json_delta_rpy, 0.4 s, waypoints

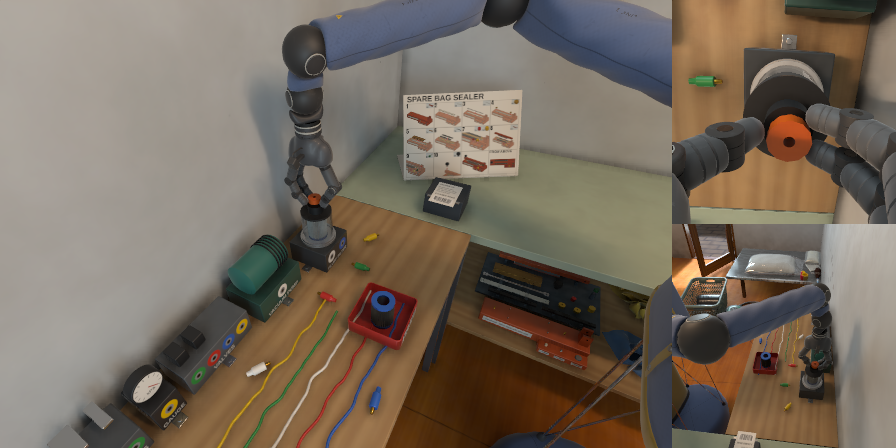R 880 -23 202, 0 0 -100, 100 9 0, 31, tips 0 -27 175, 15 26 176, -15 28 177. Camera 399 528 725, 46 -61 -64, -82 -57 -5

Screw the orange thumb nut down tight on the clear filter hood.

{"arm": {"position": {"x": 1.5, "y": -2.9, "z": -0.1}, "rotation": {"roll": 0.2, "pitch": 0.1, "yaw": 45.5}, "grip": 0.23, "thumb": {"thumb_x": 0.0, "thumb_y": -3.6, "thumb_z": 0.7}, "index": {"index_x": 0.0, "index_y": 2.4, "index_z": 1.3}, "middle": {"middle_x": 0.0, "middle_y": 1.0, "middle_z": 0.7}}}
